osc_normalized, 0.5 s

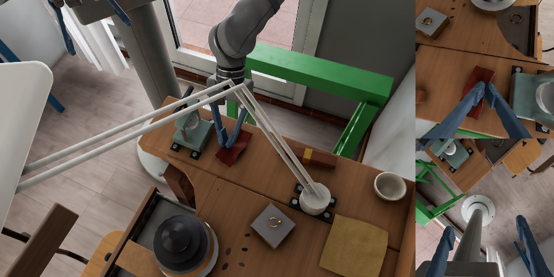R 327 -94 241, 0 0 -100, 20 -98 0, 124. L 587 98 24, 42 -28 -86, -70 -71 -11, 1. Camera 952 -9 731, -48 8 -87, 36 93 -11

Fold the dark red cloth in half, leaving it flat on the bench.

[0.000, 0.000, 0.000, 0.000, 0.000, 0.000, -1.00, 0.009, 0.011, 0.050, -0.092, 0.048, -0.006, 0.53]
